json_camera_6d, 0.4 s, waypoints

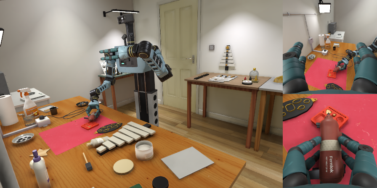R -383 174 1364, 7 83 -55, -100 8 -1, 33, tips 19 -24 130, 19 25 130, -19 28 131, -19 -25 130. L -176 -224 973, -87 -1 49, 48 -27 84, 112, tips 19 66 131, 19 -66 131, -19 -66 131, -19 66 131. Base. Camera 568, -7 -95 -29
{"right": {"position": [-0.383, 0.174, 1.364], "rotation": [-0.031, -0.548, -0.836, -0.997, 0.078, -0.014], "gripper": 0.033, "thumb": [0.019, -0.024, 0.130], "index": [0.019, 0.025, 0.130], "middle": [-0.019, 0.028, 0.131], "ring": [-0.019, -0.025, 0.130]}, "left": {"position": [-0.176, -0.224, 0.973], "rotation": [-0.124, -0.964, -0.236, 0.476, -0.266, 0.838], "gripper": 0.112, "thumb": [0.019, 0.066, 0.131], "index": [0.019, -0.066, 0.131], "middle": [-0.019, -0.066, 0.131], "ring": [-0.019, 0.066, 0.131]}, "base": [0.000, 0.000, 0.000]}

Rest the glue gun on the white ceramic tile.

{"right": {"position": [-0.385, 0.154, 1.358], "rotation": [-0.030, -0.547, -0.837, -0.997, 0.078, -0.015], "gripper": 0.016, "thumb": [0.019, -0.014, 0.127], "index": [0.019, 0.007, 0.125], "middle": [-0.019, 0.006, 0.123], "ring": [-0.019, -0.008, 0.124]}, "left": {"position": [-0.176, -0.224, 0.973], "rotation": [-0.123, -0.964, -0.236, 0.476, -0.266, 0.838], "gripper": 0.112, "thumb": [0.019, 0.066, 0.131], "index": [0.019, -0.066, 0.131], "middle": [-0.019, -0.066, 0.131], "ring": [-0.019, 0.066, 0.131]}, "base": [0.000, 0.000, 0.000]}
